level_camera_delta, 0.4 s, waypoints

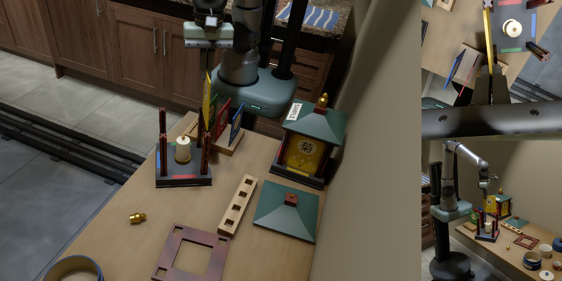R 20 399 711, 2 99 -10, -99 1 -13, 2. Camera 686, 5 65 76, 100 -8 0

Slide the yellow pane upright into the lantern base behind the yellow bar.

R500510499502500500498
